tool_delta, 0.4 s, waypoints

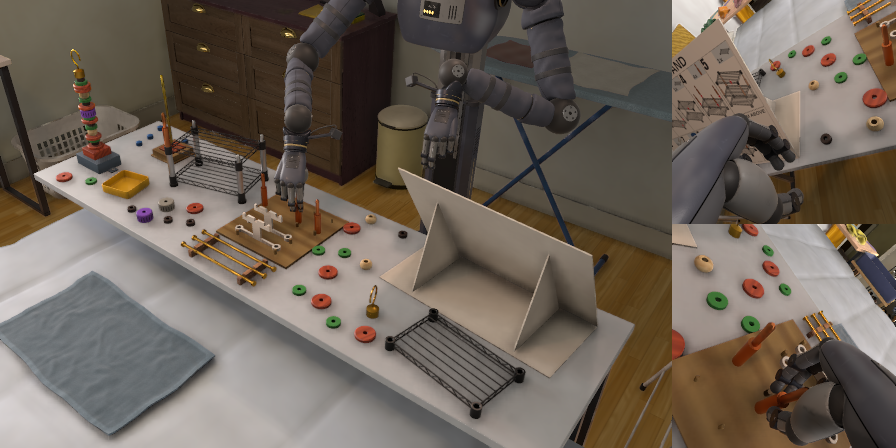R -94 920 1429, 1 100 0, -15 0 -99, 13, tips 16 32 124, 24 59 125, 6 60 125, -10 41 66, -22 39 60. L 247 806 1462, 0 100 0, 34 0 94, 28, tips 15 -25 124, 24 -68 125, 6 -68 125, -10 -40 66, -21 -39 60. Base. Camera 982, 0 57 82, 100 0 0

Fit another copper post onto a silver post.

R500500494500500500487t500506498i499497499m500496498r500500496l501500497 L500500500500500500501t499500500m500500500r500500500l499500499 B500500500
